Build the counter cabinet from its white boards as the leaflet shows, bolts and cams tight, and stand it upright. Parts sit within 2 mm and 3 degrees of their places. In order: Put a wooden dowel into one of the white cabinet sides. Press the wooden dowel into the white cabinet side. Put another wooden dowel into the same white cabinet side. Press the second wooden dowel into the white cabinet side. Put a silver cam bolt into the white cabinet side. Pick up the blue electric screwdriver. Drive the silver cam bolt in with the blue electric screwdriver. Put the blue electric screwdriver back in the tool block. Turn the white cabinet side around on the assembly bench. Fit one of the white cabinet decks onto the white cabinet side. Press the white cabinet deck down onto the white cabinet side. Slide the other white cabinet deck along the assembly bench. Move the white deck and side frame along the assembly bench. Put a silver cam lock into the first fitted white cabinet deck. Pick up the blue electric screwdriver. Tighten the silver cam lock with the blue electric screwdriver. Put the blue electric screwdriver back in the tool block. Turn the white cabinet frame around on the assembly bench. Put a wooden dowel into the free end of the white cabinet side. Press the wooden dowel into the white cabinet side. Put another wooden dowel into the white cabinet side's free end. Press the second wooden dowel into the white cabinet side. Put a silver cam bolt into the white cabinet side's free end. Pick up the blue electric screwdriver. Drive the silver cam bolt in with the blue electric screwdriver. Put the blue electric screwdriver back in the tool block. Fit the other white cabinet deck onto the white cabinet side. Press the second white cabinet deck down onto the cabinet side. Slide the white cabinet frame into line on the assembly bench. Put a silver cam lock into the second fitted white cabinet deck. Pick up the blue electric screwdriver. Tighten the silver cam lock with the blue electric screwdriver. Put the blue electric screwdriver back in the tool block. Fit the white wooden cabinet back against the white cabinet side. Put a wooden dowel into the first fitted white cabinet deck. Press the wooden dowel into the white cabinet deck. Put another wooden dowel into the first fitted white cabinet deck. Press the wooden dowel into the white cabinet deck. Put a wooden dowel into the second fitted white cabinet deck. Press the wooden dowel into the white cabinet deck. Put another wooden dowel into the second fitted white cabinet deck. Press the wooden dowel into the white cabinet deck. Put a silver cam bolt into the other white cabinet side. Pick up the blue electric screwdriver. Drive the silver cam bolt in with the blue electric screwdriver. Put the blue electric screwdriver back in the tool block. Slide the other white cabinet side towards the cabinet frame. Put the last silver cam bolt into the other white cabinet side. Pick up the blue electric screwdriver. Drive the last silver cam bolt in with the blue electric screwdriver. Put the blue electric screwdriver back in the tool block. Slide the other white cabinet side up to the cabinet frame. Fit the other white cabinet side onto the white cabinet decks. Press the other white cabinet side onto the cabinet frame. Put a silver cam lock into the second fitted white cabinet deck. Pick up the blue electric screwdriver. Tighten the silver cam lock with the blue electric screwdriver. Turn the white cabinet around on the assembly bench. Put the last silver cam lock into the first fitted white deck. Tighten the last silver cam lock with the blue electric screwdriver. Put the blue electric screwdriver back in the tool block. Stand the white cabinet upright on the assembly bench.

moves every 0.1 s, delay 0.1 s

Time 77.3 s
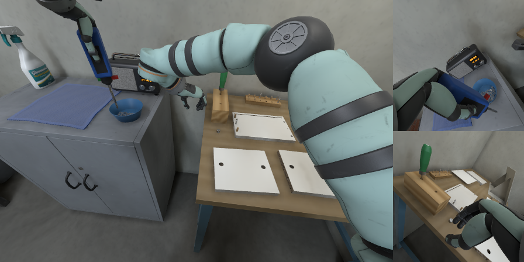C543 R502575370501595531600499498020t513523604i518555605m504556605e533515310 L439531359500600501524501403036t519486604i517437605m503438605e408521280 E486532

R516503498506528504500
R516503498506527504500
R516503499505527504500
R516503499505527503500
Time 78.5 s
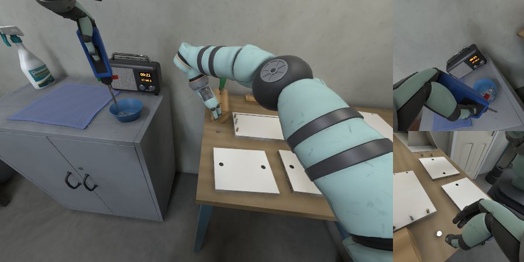C543 R523581371532588536528528408024t513522604i518557605m504558605e541527317 L439531359500600501524501403036t519486604i517437605m503438605e408521279 E486532

R517504499506527504500
R516505498506527504500 Lt499480496i499515496
R516505499506527504500
R516504499506527504500
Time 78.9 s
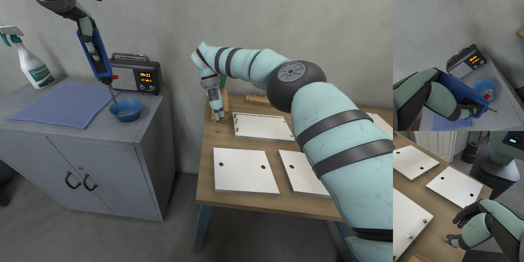C543 R530584371540587529487537408024t513522604i518557605m504558605e550529319 L439531359500600501524501403036t519486604i517437605m503438605e408521279 E486532

R515504499506527504500e525510503
R514505498506526504500
R515505499506526504500
R514505499506526504500
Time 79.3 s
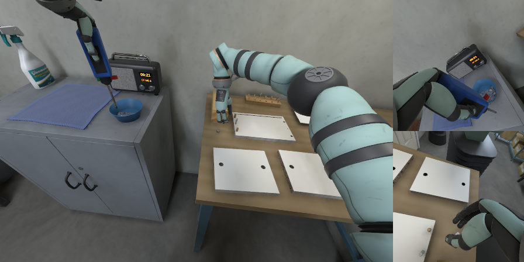C543 R536586371545587520450542424024t513522604i518557605m504558605e563532319 L439531359500600501524501403036t518486604i516437605m503438605e408521279 E486532

R513505499506526504500
R513505499506526504500
R512505499505526504500
R511505500505526504500
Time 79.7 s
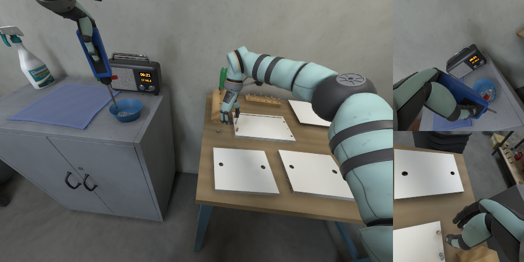C543 R542589372545589509423544454024t513522604i518557605m504558605e576534317 L439531359500600501524501403036t518486604i516437605m503438605e408521279 E486532

R510506500506525504500
R509506499506525504500
R507506498505524504500
R505505499504519503500
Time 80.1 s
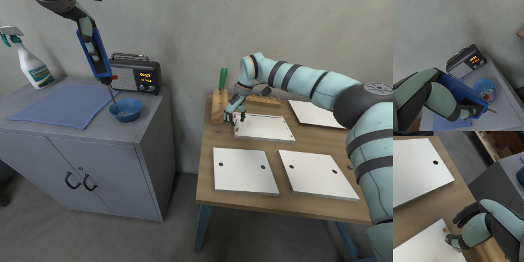C543 R546593372542591500410542490024t513521604i518557605m504558605e587537314 L439531359500600501524501403036t518486604i516437605m503438605e408521279 E486532

R502504499503514502500
hold
R500499498501502501500
hold
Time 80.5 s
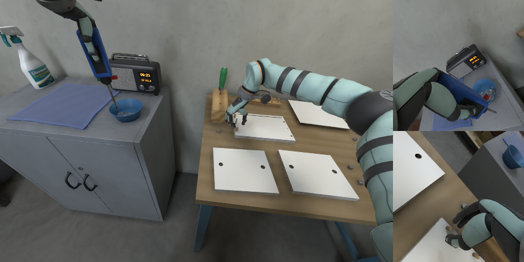C543 R546595372539592496408539507024t513521604i518557605m504558605e590538313 L439531359500600501524501403036t518486604i516437605m503438605e408521280 E486532

hold
hold
hold
R498498498
hold
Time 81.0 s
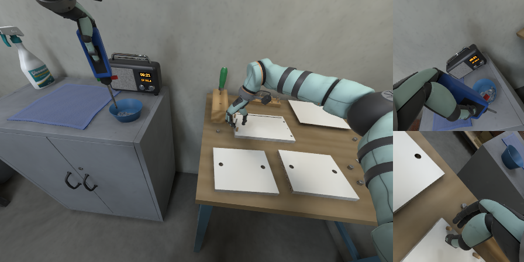C543 R547595372538592496408539508024t513521604i518557605m504558605e590538313 L439531359500600501524501403036t518486604i516437605m503438605e408521280 E486532

hold
R499499498
R499506498
R499512499
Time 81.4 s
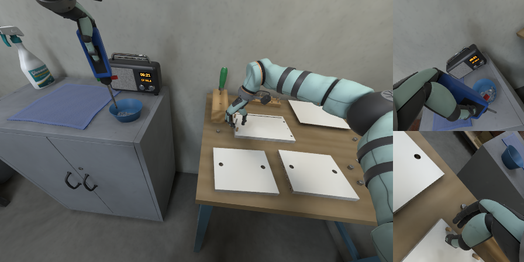C543 R546595372538592497408539508024t513521604i518557605m504558605e590539313 L439531359500600501524501403036t518486604i516437605m503438605e408521280 E486532

R500512499500501499500
R500510498
R499510498500500500500
R499509498
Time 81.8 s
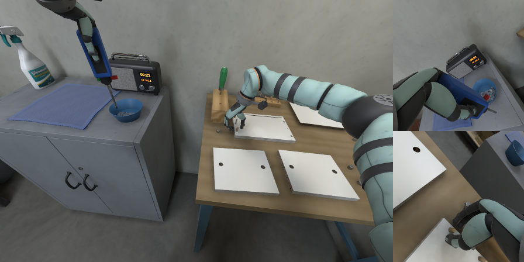C543 R546601372539592496408539508024t513521604i518557605m504558605e590542313 L439531359500600501524501403036t518486604i516437605m503438605e408521279 E486532

R500504498
hold
hold
hold
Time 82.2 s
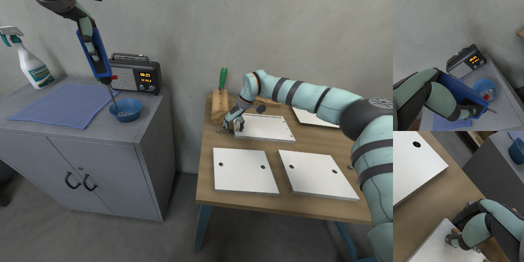C543 R546603372539592496408539508024t513521604i518557605m504558605e590543314 L439531359500600501524501403036t518486604i516437605m503438605e408521280 E486532

Rt500504500i500495500m500496500
hold
Rt500504500i500495500m500496500
Rt500504500i500495500m500496500
Rt500504500i500495500m500496500
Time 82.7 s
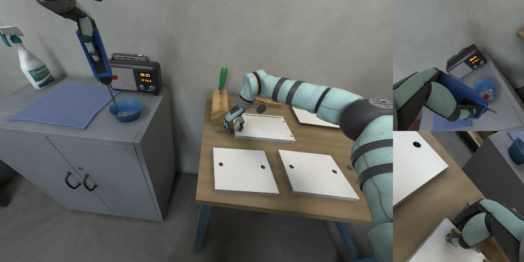C543 R546603372539592496408539508016t513524605i518552606m504553605e590542314 L439531359500600501524501403036t518486604i516437605m503438605e408521280 E486532

Rt500505500i500499500m500496500
Rt500506499m500495500
Rt500507499i500501499m500501500
Rm500501500
Rt500507500
hold
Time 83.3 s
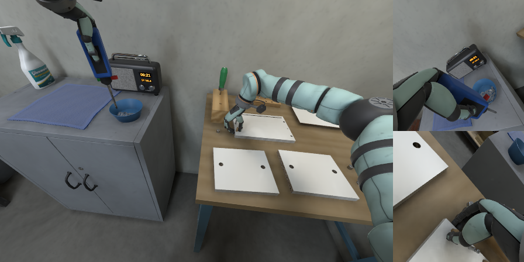C543 R546603372539592496408539508013t513527605i518552605m503552606e590542314 L439531359500600501524501403036t518486604i516437605m503438605e408521280 E486532

Rt500504499
Rt501514495i499493498m500495498
Rt503526488i499485494m500490496
Rt505534482i499479491m500487494
Ri499481491
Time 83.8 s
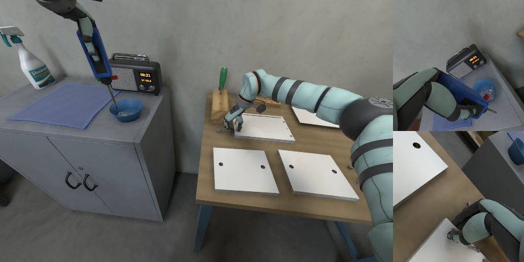C543 R546603372539592496408539508009t512530605i517551605m503552605e590542314 L439531359500600501524501403036t518486604i516437605m503438605e408521280 E486532

R500501499i500481492m501487494
hold
hold
Rt505531483i503481492
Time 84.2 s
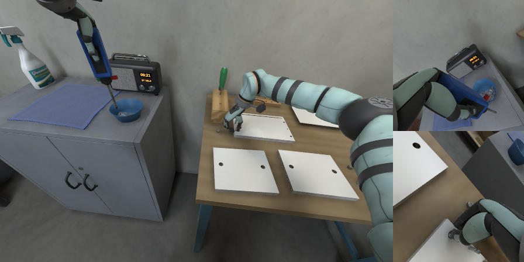C543 R546603372539592496408539508008t512530604i514550604m503551605e589542314 L439531359500600501524501403036t518486604i516437605m503438605e408521280 E486532

hold
hold
R503501497500499500500
R505501494500495500500
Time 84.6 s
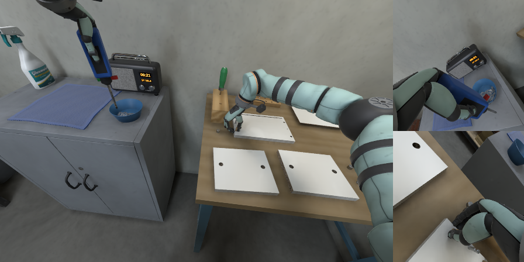C543 R546603372539592496408539508008t513530604i517550605m503551605e590542314 L439531359500600501524501403036t518486604i516437605m503438605e408521280 E486532

R509501492500491499500
R513501489500488499500
R516501488500487500500
R516501487500486500500
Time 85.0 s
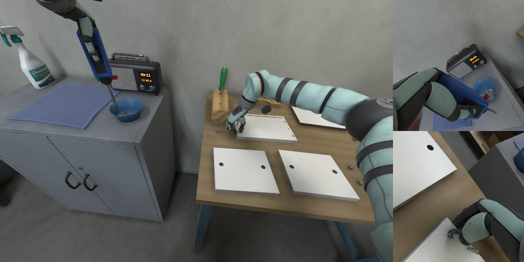C543 R549603369539592503408539495008t514531604i517550605m503551605e595541311 L439531359500600501524501403036t518486604i516437605m503438605e408521280 E486532

R516501487499486499500
R516501488499486499500t501531484m501489495
R516501489500485500500
R517501489500485500500
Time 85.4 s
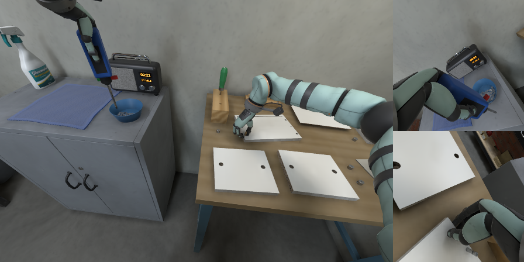C543 R555603365537592511411539476007t515531604i517550605m503550605e599540308 L439531359500600501524501403036t518486604i516437605m503438605e408521280 E486532

R517501490499485499500
R518501491499486499500
R518501492499486499500t498530484
R518501492500485499500
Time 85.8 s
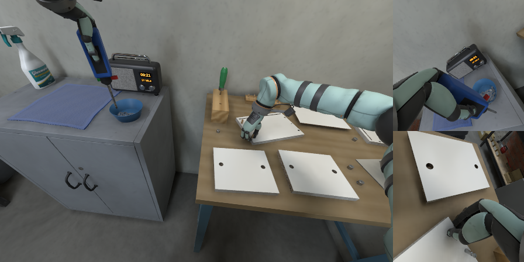C543 R562603362534592518418539457006t516531604i517551605m503549605e603539305 L439531359500600501524501403036t518486604i516437605m503438605e408521280 E486532

R519501492500485499500
R519501493499485499500
R518501493499486499500
R518501493500486499500
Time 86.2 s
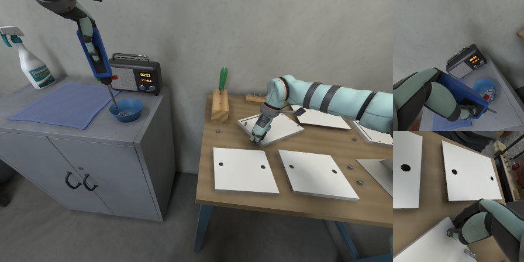C543 R569603360529592525430539440006t516531604i517551605m503549605e606538302 L439531359500600501524501403036t518486604i516437605m503438605e408521280 E486532

R519501494500485499500t496530484i499480490
R519501495500485499500
R519501497500485499500
R519501498499485499500t495530484i497481491m500492496
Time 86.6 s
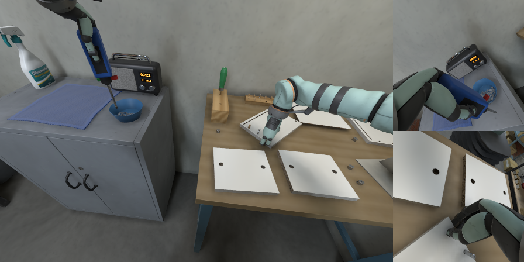C543 R576603358523592531444539427006t516531604i521550605m504548604e609537300 L439531359500600501524501403036t518486604i516437605m503438605e408521280 E486532

R518501499500485498500
R519501500500485498500
R519501501500485499500i503480490m501490495
R519501501500486499500
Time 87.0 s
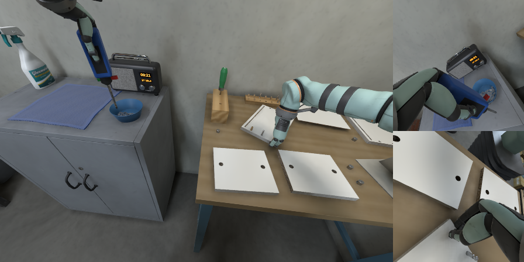C543 R583603358516592535461539416006t511531604i513550604m502549605e610536299 L439531359500600501524501403036t518486604i516437605m503438605e408521280 E486532

R520501501500486499500
R520501501500485499500
R517501500501486499500i500480491m501491496
R514501500501489499500
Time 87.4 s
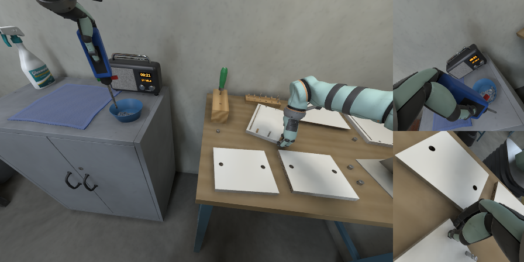C543 R590603359508592538480539410007t513530604i517550604m503549604e611535297 L439531359500600501524501403036t518486604i516437605m503438605e408521280 E486532

R510501499500493499500 Lt501480495i501514497m500506499
R505501499
hold
hold
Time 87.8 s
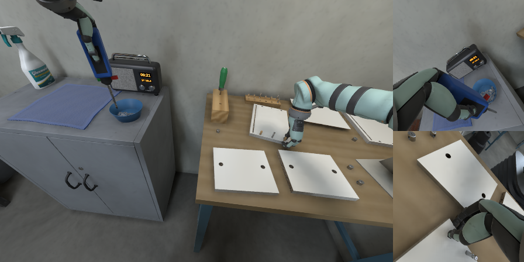C543 R593603359505592538487539409007t513530605i518550605m503549604e611535297 L439531359500600501524501403036t519486604i517437605m503438606e408521280 E486532

hold
R501501500501494499500
R503501500501488499500
R504501500500486499500
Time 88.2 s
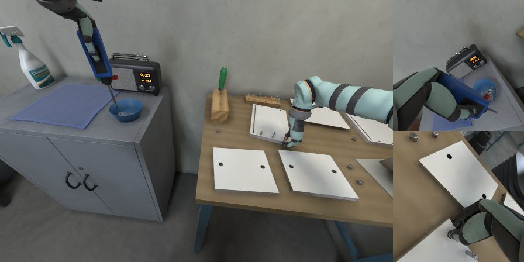C543 R594603359503592539492539408007t513530605i518550605m503548604e611535297 L439531359500600501524501403036t519486604i517437605m503438606e408521280 E486532

R504501499500487499500t496531483i499481491m501493497
R503501499501491499500
hold
hold
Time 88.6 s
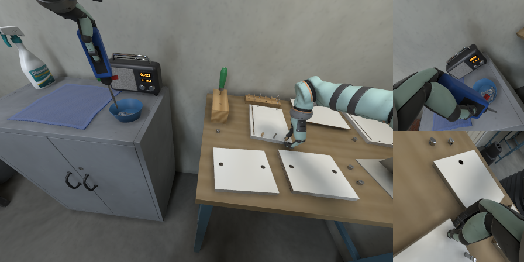C543 R595603359497592539506539408007t514530604i515550604m503548604e611534297 L439531359500600501524501403036t519486604i517437605m503438606e408521280 E486532

Ri502480491
Rt497524489i502483493m501494498
Rt498509497i501495498m500498499
Rt500499500i500501500m500501500
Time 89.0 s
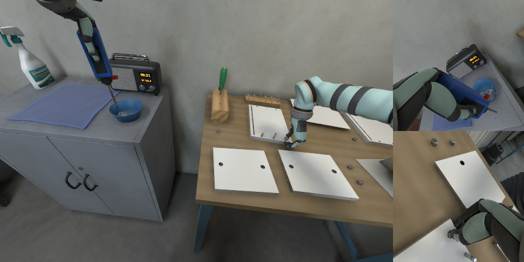C543 R595603359497592539506539408007t513530605i516550604m503548604e611534297 L439531359500600501524501403036t519486604i517437605m503438606e408521280 E486532

Rt500499500i499501500
Rt500498500i499502500m500503500
Rt500498500i499503500m500503500
Rt500494499i499507500m500506500
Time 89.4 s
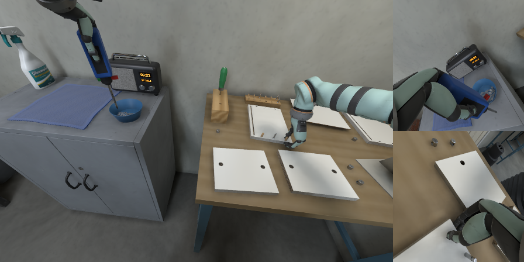C543 R595603359498592539506539408012t513527605i515552604m503550604e611534297 L439531359500600501524501403036t519486604i517437605m503438606e408521280 E486532

Rt500492500i501507501m500506501
Rt499492500i502505501m500505501
Rt499494500i503501501
Rt499498499i501499500m501502500
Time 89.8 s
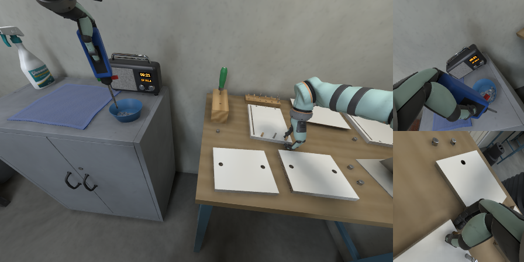C543 R595604359498592539506539408026t513519605i516559605m503556605e611534296 L439531359500600501524501403036t519486604i517437605m503438606e407521280 E486532

Rt500501500i501499500
Rt500503500i501499500
hold
R499497498
R499494498
